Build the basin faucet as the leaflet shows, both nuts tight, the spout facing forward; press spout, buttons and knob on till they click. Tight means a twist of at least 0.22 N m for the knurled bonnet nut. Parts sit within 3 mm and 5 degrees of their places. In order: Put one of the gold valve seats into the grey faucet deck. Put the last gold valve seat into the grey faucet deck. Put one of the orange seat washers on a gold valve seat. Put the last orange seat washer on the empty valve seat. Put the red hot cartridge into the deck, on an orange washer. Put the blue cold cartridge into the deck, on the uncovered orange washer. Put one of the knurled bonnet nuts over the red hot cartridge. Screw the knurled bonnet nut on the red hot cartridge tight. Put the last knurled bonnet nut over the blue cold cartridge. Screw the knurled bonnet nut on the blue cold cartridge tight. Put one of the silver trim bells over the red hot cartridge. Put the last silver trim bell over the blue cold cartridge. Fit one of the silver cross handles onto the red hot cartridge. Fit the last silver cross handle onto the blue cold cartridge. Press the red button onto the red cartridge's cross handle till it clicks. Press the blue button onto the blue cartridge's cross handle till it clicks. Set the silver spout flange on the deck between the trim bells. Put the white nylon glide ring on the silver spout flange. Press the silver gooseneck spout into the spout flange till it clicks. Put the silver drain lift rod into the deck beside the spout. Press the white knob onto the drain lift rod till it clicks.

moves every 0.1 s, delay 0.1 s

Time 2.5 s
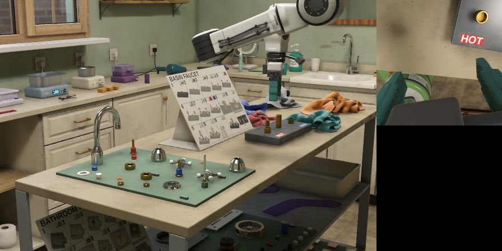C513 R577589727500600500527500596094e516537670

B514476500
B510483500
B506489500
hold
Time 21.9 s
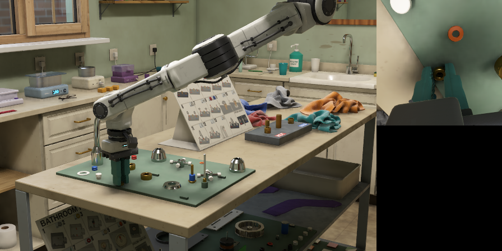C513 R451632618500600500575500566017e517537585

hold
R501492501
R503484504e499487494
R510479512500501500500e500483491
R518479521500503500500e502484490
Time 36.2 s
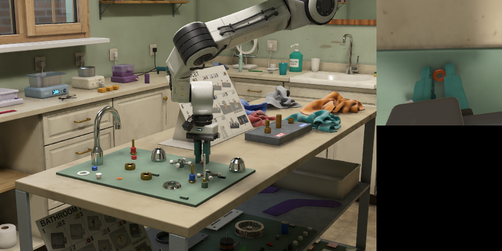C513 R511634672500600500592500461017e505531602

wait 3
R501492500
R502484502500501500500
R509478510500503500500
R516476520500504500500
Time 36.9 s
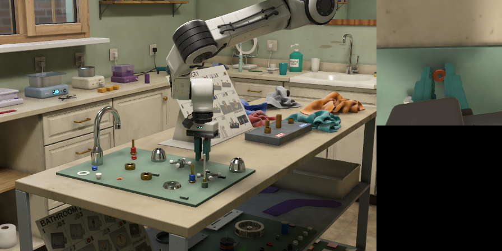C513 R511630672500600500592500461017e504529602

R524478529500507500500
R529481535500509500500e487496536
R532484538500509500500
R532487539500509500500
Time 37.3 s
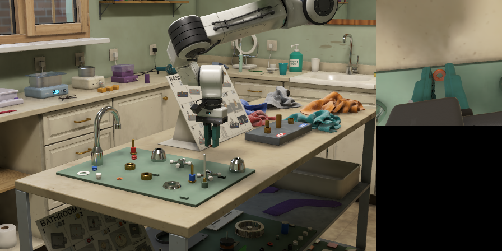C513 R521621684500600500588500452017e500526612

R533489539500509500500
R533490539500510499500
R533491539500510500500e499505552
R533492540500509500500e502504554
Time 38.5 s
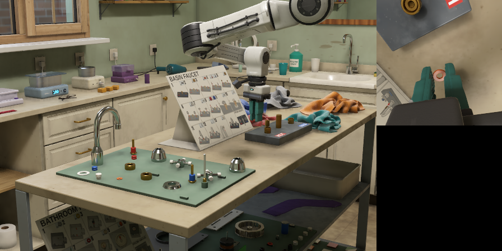C513 R563611736500600499559500420017e508532678

R527509533501509500500e525506533
R521513526501508500500e522507525
R513515516501506500500
R506514507501504500500
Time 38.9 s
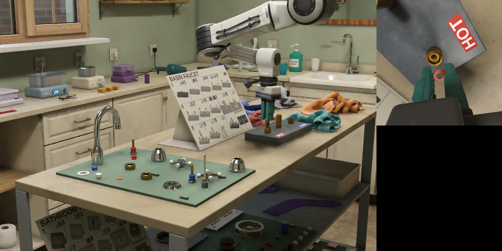C513 R575615750500600500548500412017e519535693

R502508502
hold
hold
hold
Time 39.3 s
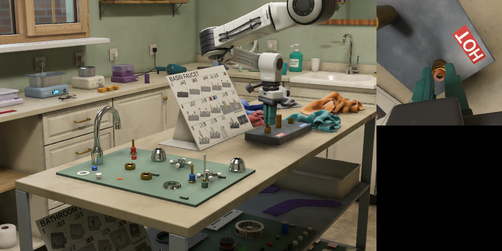C513 R577619752500600500545501411017e521537695

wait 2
R499502499
R497503498
R496504498
R497504499499500499500
R498504499
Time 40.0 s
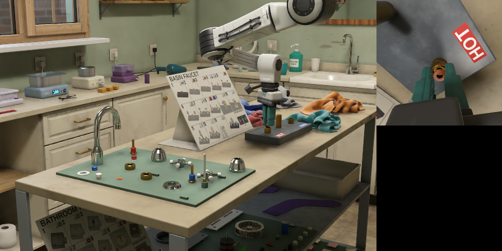C513 R576620751500600500545501411017e521538694

R499503499500500500500
R500503500
R500503500
R500502500
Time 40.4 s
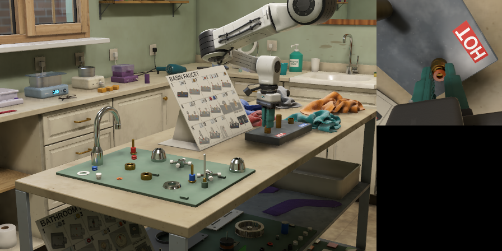C513 R575621751500600500545500411017e521539693

R500500500
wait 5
R500500500500500500510
hold
hold
hold
hold
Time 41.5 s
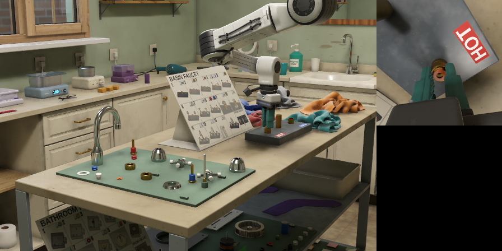C513 R575622751500600500545500411022e521539693

hold
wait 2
R498492497500499500503
R493485492500497500500
R483484484500494500500
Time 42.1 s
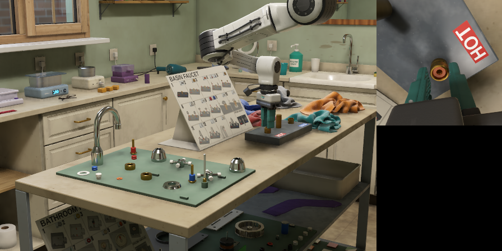C513 R575621751500600500546500411027e520538693

R474486476500491500500
R467489469500488500500e473492463
R462492464500486500500e472491456
R460495463499485500500
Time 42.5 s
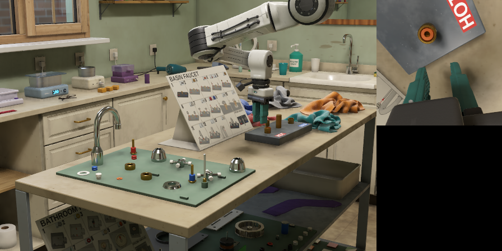C513 R565615741500600500557500418030e511535681

R460497462499484500500
R461498462500484500500
R460498462500484500500e485493448
R460499463499484500500
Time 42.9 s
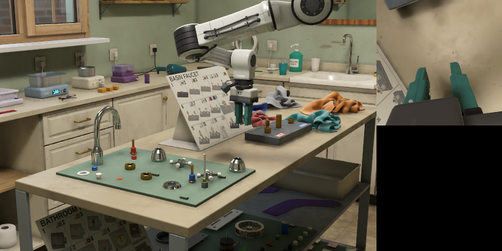C513 R547613724500600501575500433030e501533659

R460500463499484500500
R460501462500484500500
R460501462500484500500e499491449
R460500463500485500500
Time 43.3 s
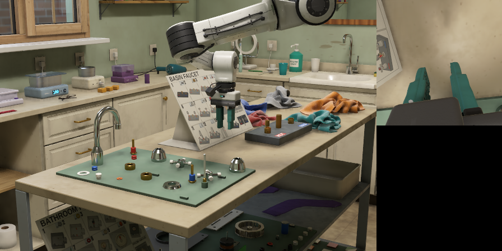C513 R530613708500600501589500454030e498531635

R460501463500485500500
R460502462499484500500
R460501463499484500500
R460501463500484500500e510492463
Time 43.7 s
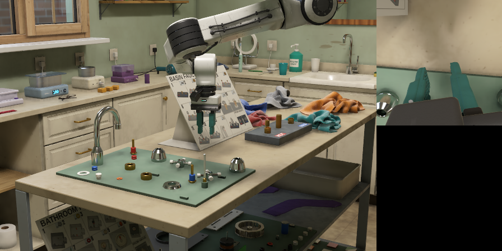C513 R512614692500600500597500476030e500528614

R460502462500484501500
R460503462500484501500
R460503463500484500500
R460503463500484500500
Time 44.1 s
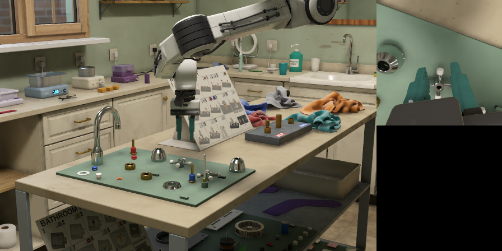C513 R495615675500600500600500500030e505525599

R461503463500485500500e510499481
R461504462500484500500e509499484
R460505462500484501500e508502488
R460506463500484501500e507504491
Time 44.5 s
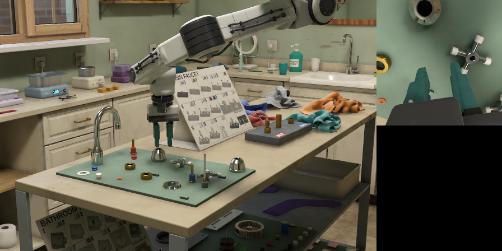C513 R477616659501600500597499524030e510526590

R461507463500484500500
R461508463500484500500
R462510464499485501500
R468514469499487501500
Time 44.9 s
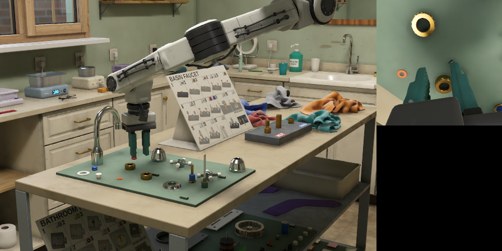C513 R460619643500600501589499546030e512529587

R474517476500490500500
R483517485500493500500e497509510
R491514493500496501500
R497508498
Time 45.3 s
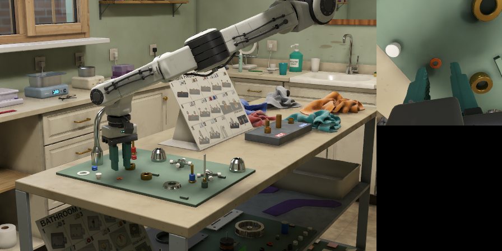C513 R449626632501600501580499560030e512534591

R500503500
hold
hold
R500501500
R500503500
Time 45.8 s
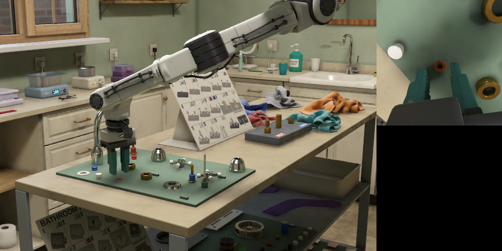C513 R448628631500600501579500561030e512535591

R501505501
R501505501
R501505500499500500500
R501505500
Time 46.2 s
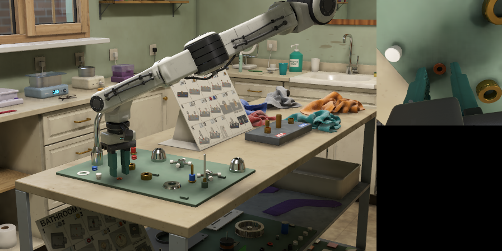C513 R448630631500600500579500561030e512536592

R501505501
R500505501
R500505500
R500505500
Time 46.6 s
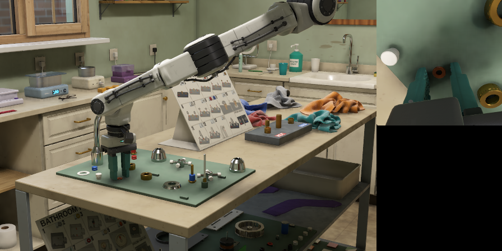C513 R448633632500600500579500561030e512537593

R500505500
R500500500
hold
hold
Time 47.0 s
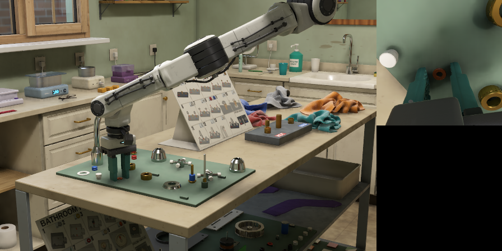C513 R448634632500600500579500561030e512538594

hold
hold
hold
R500500500500500500484
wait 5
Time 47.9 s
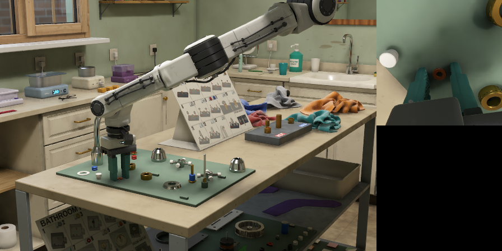C513 R448634632500600500579500561026e512538594

hold
hold
hold
hold
R501491501
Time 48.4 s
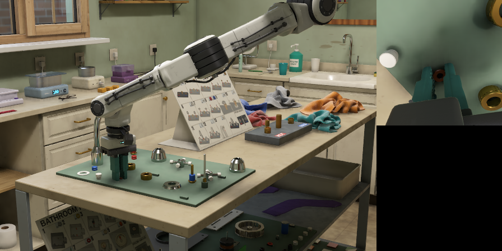C513 R448634632500600500579500561016e512538594

R503483503
R511479511500501500500
R520479520500503500500
R528481529500505500500e499484492
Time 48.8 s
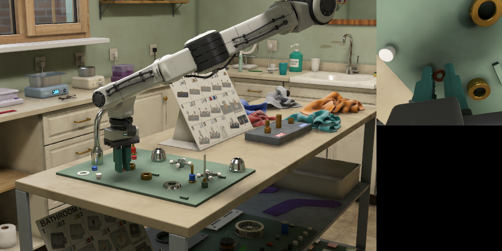C513 R451627635500600500580500560016e512535591

R534485535500506500500
R537488538500508499500
R538490539500509499500
R538491539500510500500e494494507
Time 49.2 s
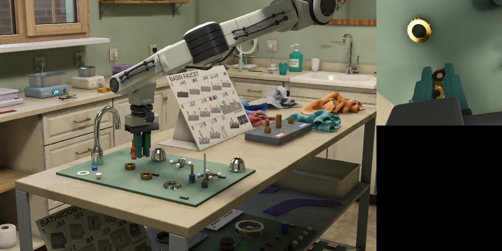C513 R466620650500600499586500551016e511529589

R538492539500511500500e491494512
R537493539500511499500e490497516
R537494539501510499500e490499518
R538494539501510499500e489500522
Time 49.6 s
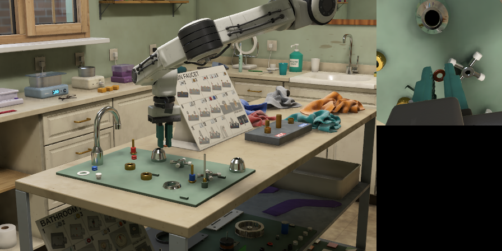C513 R482617667500600500593500537016e508527594

R538494539500511500500
R538494539500511500500
R538494539500510500500
R538494539500510499500e489503536
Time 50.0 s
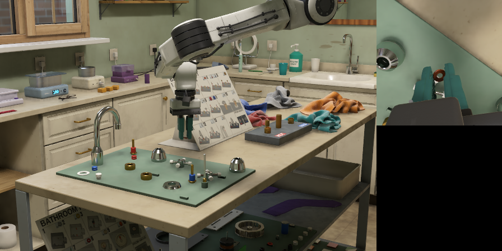C513 R499615684500600500598501522016e503528604

R538494539500511499500e489501540
R538494539500511500500
R538495539500510500500
R539495539500510500500
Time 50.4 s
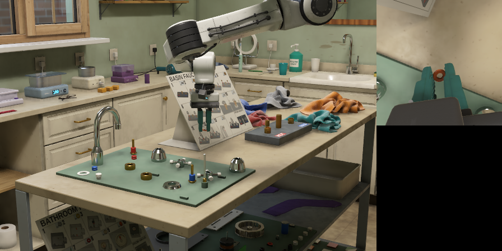C513 R515612701500600500600500506016e499529621

R538495539500511500500e498503548
R538495539500511500500e501502550
R538495539500510500500e504503550
R538495539500510500500e507503550
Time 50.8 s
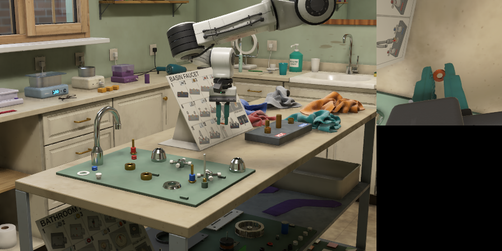C513 R532610718500600499600500490016e498531643

R538495538500511500500e511504550
R538495539501511500500e514502550
R538496539501510500500e517501549
R538496539500510500500e520500549
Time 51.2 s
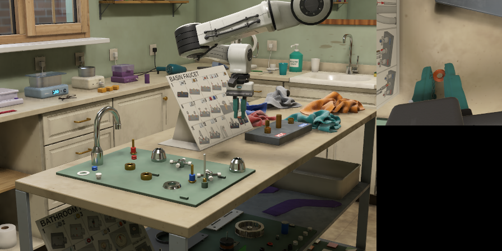C513 R548608735499600500597501474016e503533665

R538497538500511500500e523500547
R537497539501511500500e526500545
R538497539501510499500e529500543
R538497539500510499500e532499542
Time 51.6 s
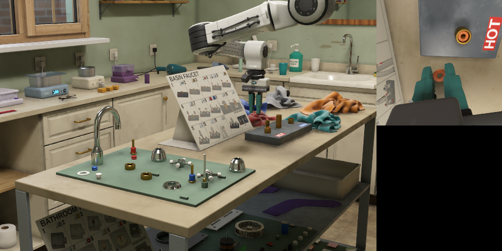C513 R565607752499600500591500459016e513533686

R538498538500511500500e535498541
R538499539501511500500e537498538
R538500539501510500500
R537501539501510500500
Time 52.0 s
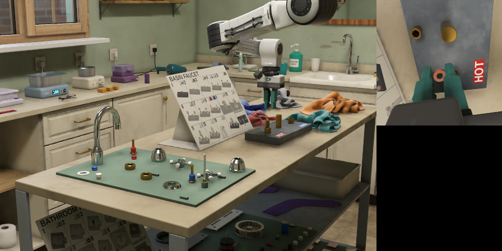C513 R581607769500600499584500445016e528532704

R538504538501510500500
R537508538501510500500
R535512536501509500500
R529517530501507500500
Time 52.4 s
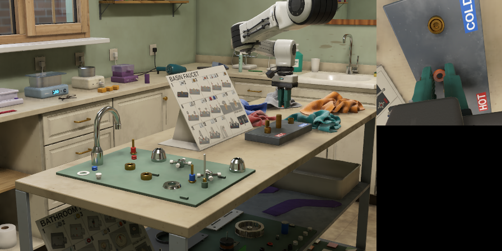C513 R598609785500600499574499433016e549533718

R522521523501506501500
R512521514501504501500
R505517507501502500500
R499509502
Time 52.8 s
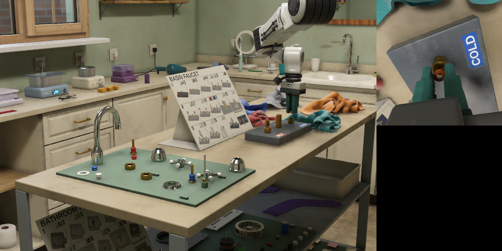C513 R606617794500600499569500428016e569536723

R500503500
hold
hold
R499500500
R499501499
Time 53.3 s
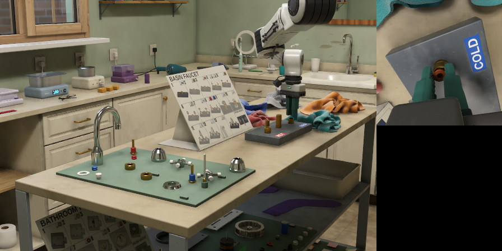C513 R606619794500600500569500428016e570537723

R498503497
R498503496e495499499
R498503496
R499503498
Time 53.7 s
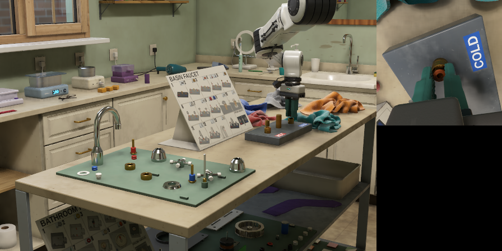C513 R605620793500600500569500427016e569537723

R500504499
R500503500
R500502500
R500502500
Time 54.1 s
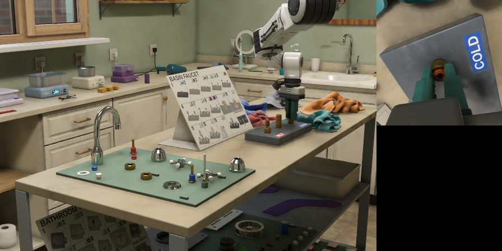C513 R605622792500600500569500428016e569538723

R500500500
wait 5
R500500500500500500511
hold
hold
hold
hold
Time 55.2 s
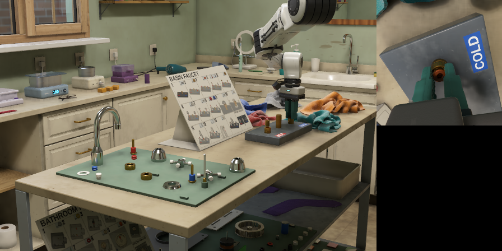C513 R605622792500600500569500428016e569538723

hold
hold
hold
R499491498500501500500
R497482494
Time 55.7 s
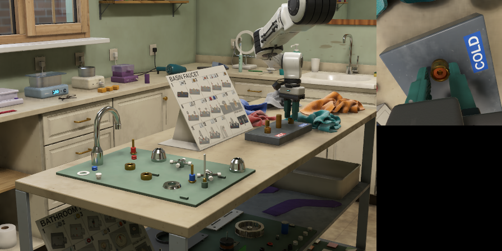C513 R605622792500600500569500428027e569538723

R490476486500502500500
R483475476500503500500
R475476468500504500500
R469479463500505500500e446491478
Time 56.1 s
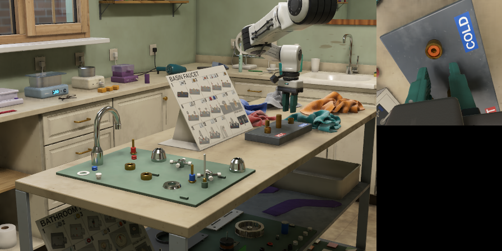C513 R601613787500600500567501425027e556535720

R464483462499506500500e448492473
R462486462499506499500e451492470
R460489462499506499500
R458491463499506500500
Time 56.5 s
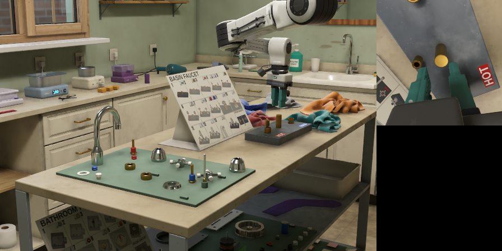C513 R586605771500600501560501420027e533531709

R458492465499505500500
R457493466499505500500e464491462
R456495466499506500500
R455496467499506500500
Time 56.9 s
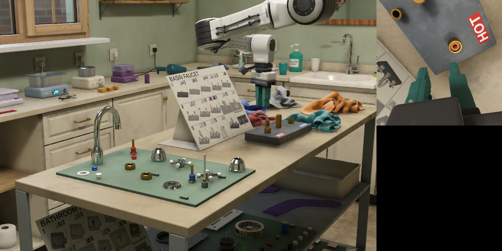C513 R568602755500600501554500416027e516529692

R455497468499506500500
R455497469500506500500e476491456
R454498470500506500500
R453498471500505500500
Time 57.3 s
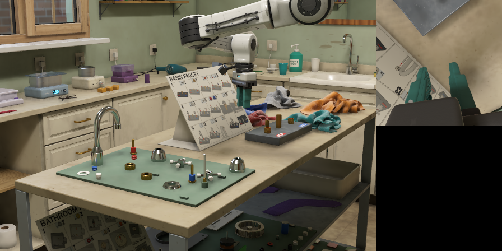C513 R548600741500600501546500411027e504526673

R453499472500505500500
R452500473499506501500
R451501473499506501500e491491461
R451502474500506500500e493491462
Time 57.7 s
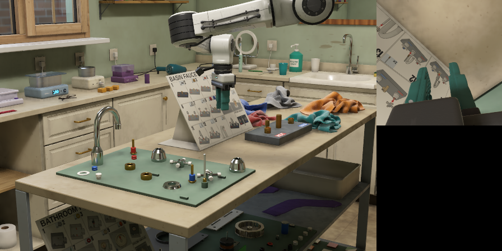C513 R528600729500600500538500407027e497523654

R452502475500505500500
R451503476500505500500
R450504476500506500500
R450505477500506501500
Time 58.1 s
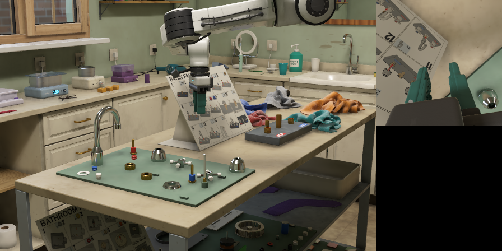C513 R506601718500600500530500405027e495521639

R450506479500506501500e501499481
R450507480500505500500e501499487
R449508481500505500500
R449510482500506501500
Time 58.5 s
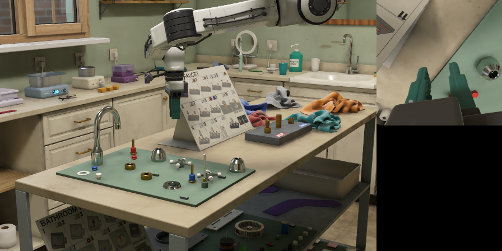C513 R484604708501600500521500402027e496521630

R449512484500506501500
R451515485500505501500
R457517489500504501500e501510513
R466519493500504501500
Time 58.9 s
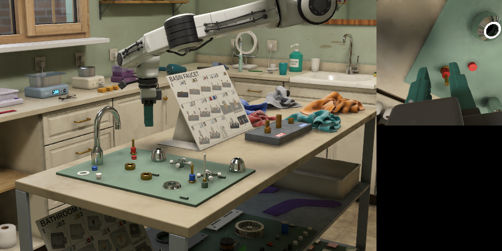C513 R462609701501600500513500401027e497525630

R478518497500503501500
R489515499
R495508500
hold
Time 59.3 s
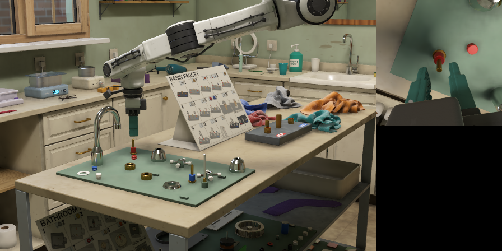C513 R452617699500600500509500400027e497530636

R501500501
hold
hold
hold
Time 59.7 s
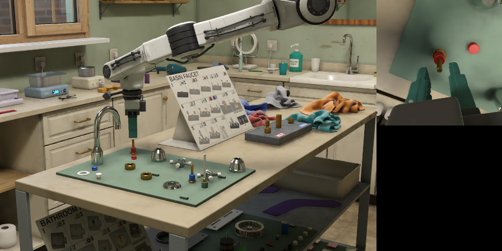C513 R451617699500600500509500400027e498531636

R501506500
R502512500
R502516501
R501515500
